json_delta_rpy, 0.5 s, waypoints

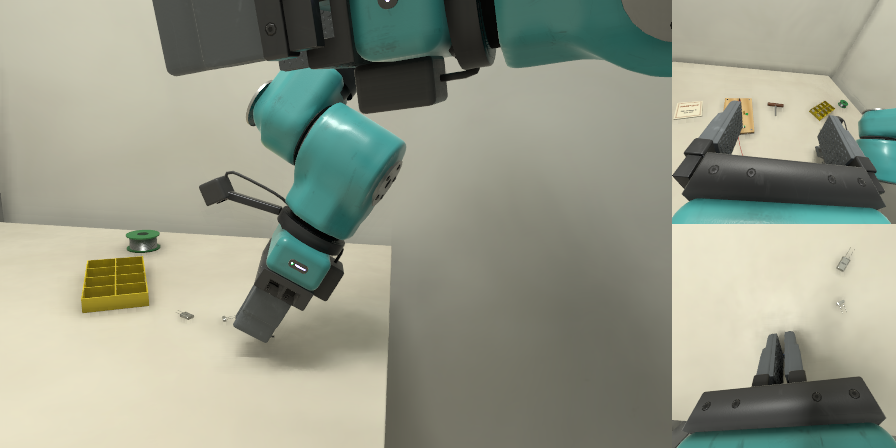R 604 58 35, 46 17 -87, 35 -94 1, 7. L 507 261 296, 98 -7 -17, -7 -100 4, 94. Camera 374 528 274, 29 -92 -25, -95 -31 3

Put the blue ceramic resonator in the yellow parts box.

{"right": {"position": {"x": 55.8, "y": -26.8, "z": 35.4}, "rotation": {"roll": -0.4, "pitch": -0.5, "yaw": -14.9}, "grip": 0.00}, "left": {"position": {"x": -0.2, "y": 0.1, "z": 0.0}}}
